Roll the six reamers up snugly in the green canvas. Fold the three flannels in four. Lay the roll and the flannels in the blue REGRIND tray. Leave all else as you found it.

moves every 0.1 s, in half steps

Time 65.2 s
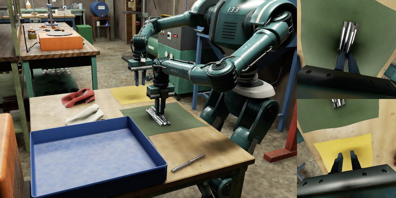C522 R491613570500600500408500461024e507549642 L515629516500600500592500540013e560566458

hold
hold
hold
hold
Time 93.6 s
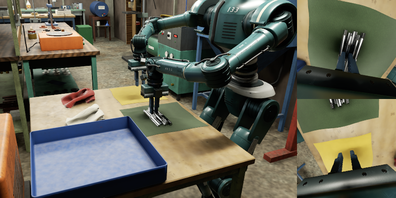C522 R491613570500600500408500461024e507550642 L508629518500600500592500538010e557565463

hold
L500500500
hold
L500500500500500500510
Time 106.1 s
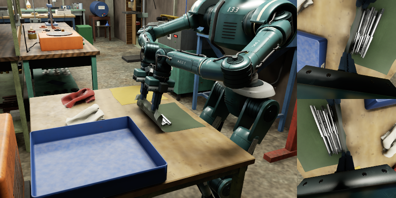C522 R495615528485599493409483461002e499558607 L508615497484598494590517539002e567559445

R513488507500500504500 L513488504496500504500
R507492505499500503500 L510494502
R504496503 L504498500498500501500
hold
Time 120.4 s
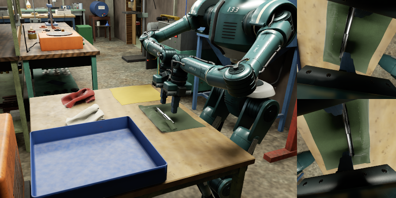C522 R517623535493600497408493461000e502565609 L528623508493600497592508539000e571566446

R463502480503500492500 L460504487504502491500
R464506482503500492500 L462506486504502491500
R466508486503500492500 L469508487504500494500
R475512490 L478512491502500495500
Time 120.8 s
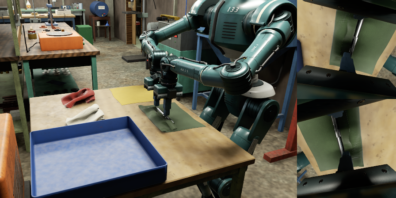C522 R509624532499600500408499461000e501564606 L521625505499600500592501539000e568565448

R486514494501500497500 L486514494
R494516496 L492514497
R497514499 L497514499
R500510500 L500510500
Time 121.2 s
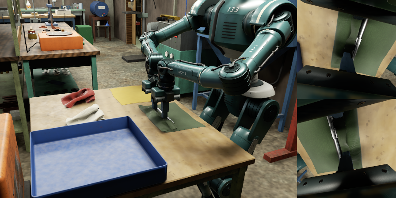C522 R508627531500600500408500461000e502565605 L519627505500600500592500539000e568566449

hold
R500502500 L500502500
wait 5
L500502500
R500502500
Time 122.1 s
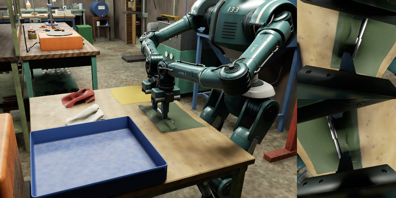C522 R508627531500600500408500461000e502565605 L519628505500600500592501539000e568566449

R500504500 L500502500
L500502500
L500504500
hold
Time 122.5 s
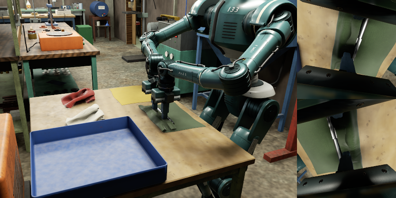C522 R508628531500600500408500461000e502565605 L519629505499600500592501539000e568566449

hold
hold
hold
hold
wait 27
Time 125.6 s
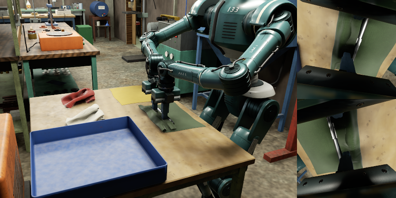C522 R508628531500600500408500461000e502565605 L519629505500600500592501539000e568566449

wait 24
R500502500
R503502501 L502502499
R504502503 L503502501
R506502504 L506502504
R509500504 L509500504
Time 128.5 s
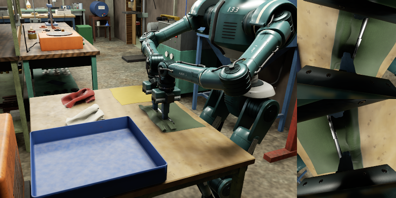C522 R509628531500600500408500461000e502565605 L520629505500600500592501539000e568567449

R511500504 L511500504
R511502504 L511502504
R511502504 L512502505
R509502504 L510502506
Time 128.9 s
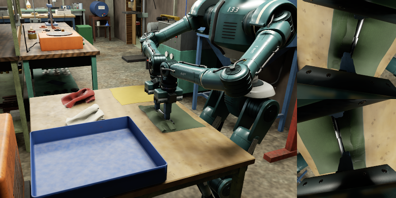C522 R511628532500600500408500461000e502566606 L522629506500600500592500539000e569567448

R509502504 L509502504
R509502504 L511502504
R511502504 L511502504
R511502504 L509502504
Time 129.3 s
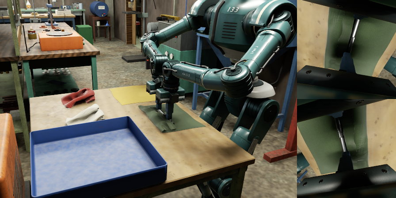C522 R513629533500600500408500461000e503567607 L525629507500600500592500539000e570568448

R511502504 L509502504
R509502504 L511502504
R509502504 L508502503
R506502504 L505502502
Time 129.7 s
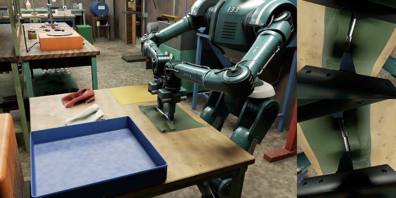C522 R515629534500600500408500461000e503567607 L527630508500600500592500539000e570568448

hold
hold
hold
L500498500
R499496498501500497500 L500496500501500497500
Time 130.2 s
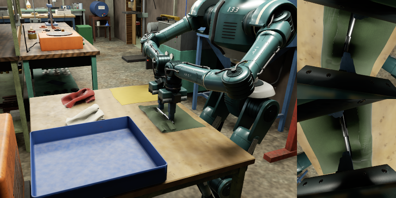C522 R516629534500600500408500461000e503567607 L527630508500600500592500539000e570568448

R496492497504500494500 L497490499504498494500
R496486496504500491500 L494486496504498491500
R490486494506498486500 L488484495506500486500
R483488493507498483500 L484488495506500481500
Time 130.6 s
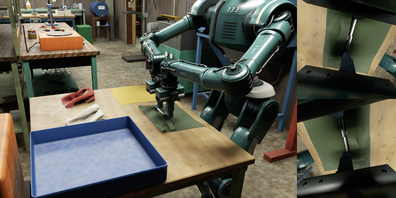C522 R514627533509600504409509460000e502566606 L525627507508600504591491539000e569567448

R478492491508500480500 L479492493508500480500
R477498489508500480500 L478498491507500483500
R482504491506500486500 L480502492506500486500
R486506494504500491500 L487506496505500488500
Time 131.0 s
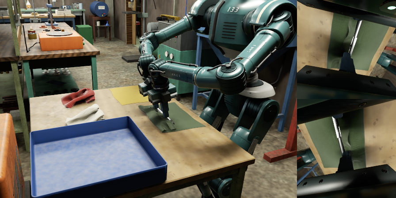C522 R510627531520597509411522461000e502565601 L521627505520598509590478539000e566566451

R492508497502500495500 L494508496
R496508500 L497510499501500497500
R500506500 L499508498
R500504500 L500504500
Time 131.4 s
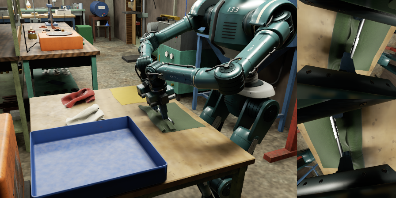C522 R509628531522597509411524461000e502566600 L520628505522597510589476539000e565567453

hold
R500502500502500499500
hold
hold
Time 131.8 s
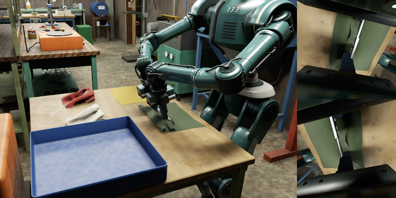C522 R509628531523597510411525461000e502566599 L520628505522597510589476539000e565567453

hold
hold
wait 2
R500502500 L500502500
R500504500
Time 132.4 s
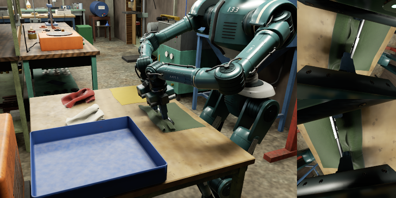C522 R509628531523597510411525461000e502566599 L520628505522597510589476539000e565567453

hold
R500504500 L500504500
hold
R500502500
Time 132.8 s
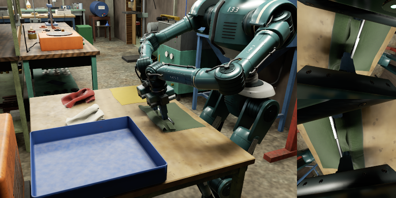C522 R509628531523597510411525461000e502566599 L520629505522597510589476539000e565567453

R500504500 L500502500
L500504500
hold
hold
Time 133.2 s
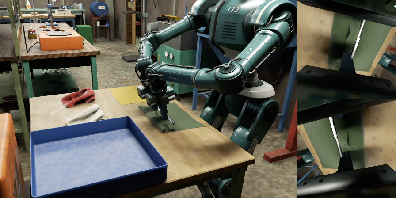C522 R509629531522597510411525461000e502566599 L520629505522597510589476539000e565567453

hold
R501504502 L502502499
R503504501 L503502501
R504504503 L503502501
R506504504 L505502502
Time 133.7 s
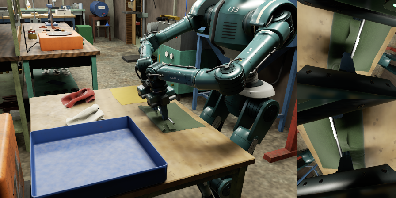C522 R509629531522597510411524461000e502566599 L520629505522597510589476539000e565567453

R506502504 L505502502
R506502504 L505502502
R506502504 L505502502
R506502504 L508502503
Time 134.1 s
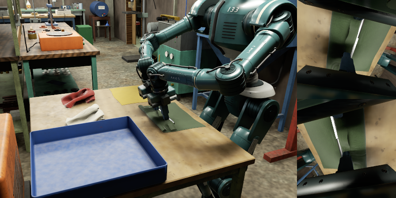C522 R510629532522597510411524461000e502566600 L522629506522597510589476539000e566568452

R506504504 L508502503
R506502504 L505502502
R506502504 L505502502
R506502504 L505502502
